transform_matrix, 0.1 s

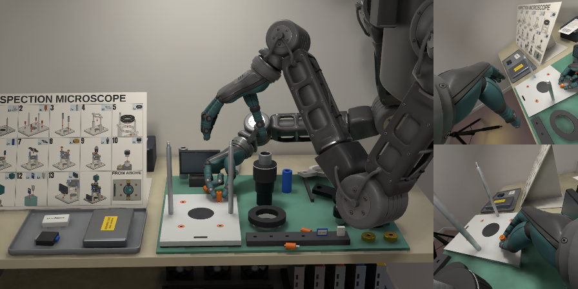R 417 -228 43, 1 75 -66, 100 0 1, 2, tips 15 34 125, 16 60 126, 7 44 66, -10 41 58. L 386 -49 269, 0 0 -100, -100 0 0, 96, tips 15 12 123, 21 -106 124, 4 -106 125, -13 -107 122. Base. Camera 443 1196 701, -1 -94 -35, -100 2 -1
right matrix: -0.008 1.000 0.013 0.417 0.660 -0.005 0.752 -0.228 0.752 0.015 -0.659 0.043; gripper: 0.002; thumb: 0.015 0.034 0.125; index: 0.016 0.060 0.126; middle: 0.007 0.044 0.066; ring: -0.010 0.041 0.058
left matrix: 0.001 -1.000 0.000 0.386 -1.000 -0.001 0.000 -0.049 0.000 0.000 -1.000 0.269; gripper: 0.096; thumb: 0.015 0.012 0.123; index: 0.021 -0.106 0.124; middle: 0.004 -0.106 0.125; ring: -0.013 -0.107 0.122
base: 0.000 0.000 0.000

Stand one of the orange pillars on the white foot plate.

right matrix: -0.008 1.000 0.013 0.417 0.660 -0.004 0.751 -0.228 0.751 0.015 -0.660 0.043; gripper: 0.007; thumb: 0.015 0.030 0.125; index: 0.016 0.064 0.126
